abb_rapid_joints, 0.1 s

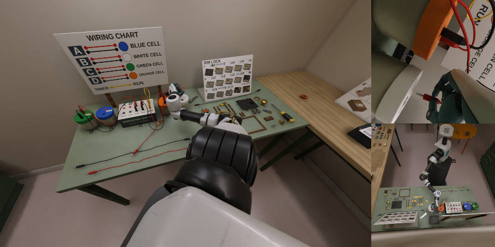R joints -10 53 84 -31 -58 17, 367 -710 152, -22 -95 -24, 98 -22 -2, 0, tips 17 37 106, 18 59 108, 7 45 62, -10 43 55, -22 42 50. Torso joints 409. Base. Head -64 50. Camera 28 -76 657, 28 -58 -77, -90 -44 1
MoveAbsJ [-9.9,52.9,83.8,-30.8,-58.3,16.9], vmax, fine, tool0;
g_MoveTo 0.0;
Set_thumb [16.9,37.4,106.5];
Set_index [18.2,59.0,108.1];
Set_middle [6.6,45.3,62.2];
Set_ring [-10.2,43.0,55.4];
Set_little [-22.0,42.1,50.4];
Set_torso [409.4];
Set_base [0.0,0.0,0.0];
Set_head [-64.0,49.9];

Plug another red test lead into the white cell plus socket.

MoveAbsJ [-10.0,53.3,84.1,-30.4,-58.5,16.8], vmax, fine, tool0;
g_MoveTo 0.5;
Set_thumb [18.3,46.6,101.4];
Set_index [19.8,50.0,102.9];
Set_middle [6.6,45.8,61.7];
Set_ring [-10.4,43.5,55.2];
Set_little [-21.7,42.0,50.7];
Set_base [0.0,0.1,0.0];
